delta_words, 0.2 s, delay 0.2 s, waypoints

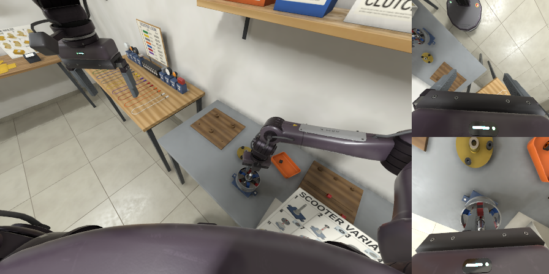R 218 630 282, 1 100 0, 98 -1 -19, 14. L -258 227 334, 0 100 0, -100 0 5, 110. Base. Camera 757, 0 80 61, 100 0 0

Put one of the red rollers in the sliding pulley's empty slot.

R left 3 down 12 away 1 cw 1 close 3 L right 0 tipaway 0 B500500501
